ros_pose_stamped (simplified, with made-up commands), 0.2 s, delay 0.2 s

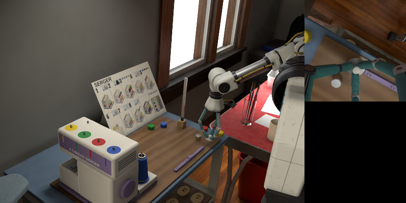R 323 -545 846, 0 0 -100, 23 97 0, 10, tips 0 -10 199, 11 6 199, -10 6 199. Base. Camera 67 786 1668, 35 -83 -44, -91 -41 4
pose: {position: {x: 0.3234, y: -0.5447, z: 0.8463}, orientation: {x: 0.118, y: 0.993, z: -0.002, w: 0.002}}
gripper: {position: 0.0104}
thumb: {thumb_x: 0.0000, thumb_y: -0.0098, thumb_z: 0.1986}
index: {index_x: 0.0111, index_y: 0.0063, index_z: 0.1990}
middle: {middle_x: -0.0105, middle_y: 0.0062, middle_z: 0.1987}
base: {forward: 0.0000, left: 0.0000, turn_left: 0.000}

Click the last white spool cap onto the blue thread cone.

pose: {position: {x: 0.3637, y: -0.4488, z: 0.9037}, orientation: {x: 0.118, y: 0.993, z: -0.001, w: 0.000}}
gripper: {position: 0.0000}
thumb: {thumb_x: 0.0000, thumb_y: -0.0003, thumb_z: 0.1956}
index: {index_x: -0.0034, index_y: -0.0017, index_z: 0.1930}
middle: {middle_x: 0.0026, middle_y: -0.0008, middle_z: 0.1936}
